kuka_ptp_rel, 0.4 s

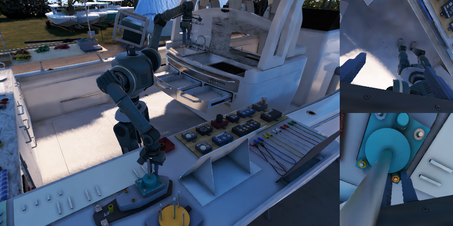R joints -36 122 -12 88 -50 45 78, 376 -554 91, 0 0 -100, -100 0 0, 18. L joints -1 141 37 93 -32 109 -148, 312 275 536, 0 0 -100, 0 -100 0, 110. Torso joints 507. Base. Camera 689 -1257 865, -27 82 -51, 95 31 0

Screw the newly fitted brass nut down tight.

R: PTP_REL {A1 0.70, A2 -2.04, A3 1.57, A4 -0.22, A5 -3.05, A6 1.74, A7 -11.81}
R: GRIP(8.1)
L: PTP_REL {A1 0.06, A2 0.02, A3 0.03, A4 0.06, A5 0.04, A6 0.00, A7 0.07}
